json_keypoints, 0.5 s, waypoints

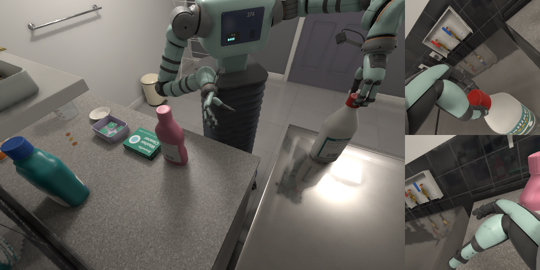R 415 -198 204, 79 49 -38, 53 -85 0, 81, tips 13 -11 103, 18 88 105, 3 90 105. L 578 120 316, 1 0 -100, -89 46 -1, 28, tips 12 -15 104, 17 -55 105, 3 -56 105. Camera 892 -381 644, -68 14 -72, 26 96 -6
{"right": {"points": [320.4, -256.9, 249.0, 388.2, -155.6, 203.5, 441.3, -241.1, 203.5], "thumb": [12.9, -10.6, 102.9], "index": [17.8, 88.1, 104.6], "middle": [3.3, 89.5, 105.1]}, "left": {"points": [577.2, 120.3, 435.6, 556.6, 131.2, 315.5, 599.5, 109.2, 315.8], "thumb": [11.9, -14.6, 104.3], "index": [17.0, -54.7, 105.2], "middle": [3.2, -56.0, 104.9]}}

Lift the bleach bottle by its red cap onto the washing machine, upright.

{"right": {"points": [321.3, -256.9, 248.8, 389.1, -155.6, 203.3, 442.1, -241.1, 203.3], "thumb": [12.9, -11.3, 103.5], "index": [18.0, 89.5, 103.9], "middle": [3.3, 90.0, 105.0]}, "left": {"points": [578.0, 119.8, 430.9, 552.7, 133.0, 310.8, 604.3, 106.5, 311.0], "thumb": [12.4, -9.3, 104.4], "index": [17.0, -62.8, 105.4], "middle": [3.2, -63.7, 105.1]}}
